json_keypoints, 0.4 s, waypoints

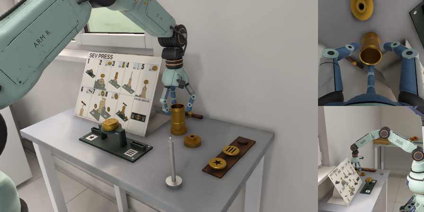R 601 -66 100, 1 0 -100, -15 99 0, 67, tips 0 -42 147, 36 21 147, -36 21 147. Base. Camera -165 -443 470, 79 47 -39, 48 -88 -8
{"arm": {"points": [600.6, -65.5, 219.8, 608.1, -109.0, 100.0, 594.8, -22.7, 99.7], "thumb": [0.0, -41.7, 146.7], "index": [36.5, 20.5, 146.6], "middle": [-35.9, 20.9, 147.1]}, "base": [0.0, 0.0, 0.000]}

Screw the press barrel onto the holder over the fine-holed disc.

{"arm": {"points": [600.5, -65.4, 210.8, 608.1, -108.9, 91.1, 594.9, -22.7, 90.6], "thumb": [0.0, -41.8, 146.7], "index": [36.7, 20.6, 146.7], "middle": [-35.9, 21.0, 147.1]}}
